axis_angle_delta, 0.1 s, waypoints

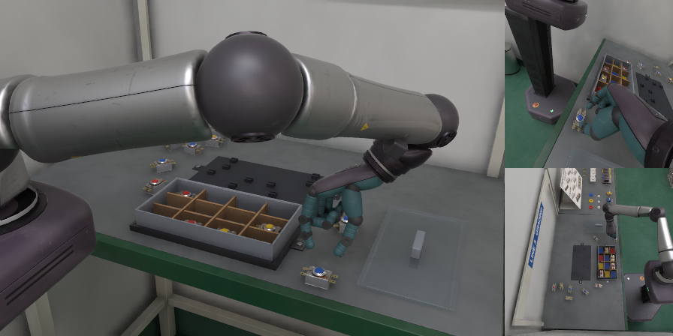R 311 -378 66, -34 2 -94, 6 100 0, 17, tips 15 25 124, 15 70 125, 7 44 74, -10 40 66, -21 39 59. Camera -325 -510 501, 84 33 -43, 37 -93 0

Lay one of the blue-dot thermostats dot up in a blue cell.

position: -0.5 0.2 -1.1; rotation: -0.20 0.36 -0.91 0.5; gripper: 1.7; thumb: 0.0 0.1 0.0; index: 0.0 0.0 0.0; middle: 0.0 0.0 0.0; ring: 0.0 0.0 -0.1; little: 0.0 0.0 0.0
